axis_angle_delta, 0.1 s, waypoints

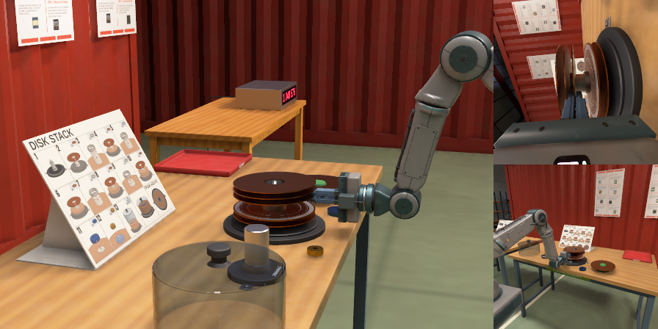R 711 -193 89, 99 -17 -2, -2 1 -100, 2. Base. Camera 667 1349 547, 12 -96 -24, -99 -12 0

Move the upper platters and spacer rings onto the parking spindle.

position: 0.0 0.0 3.7; rotation: -0.39 -0.88 -0.26 1.4; gripper: 0.0
base: 0.0 0.0 0.0
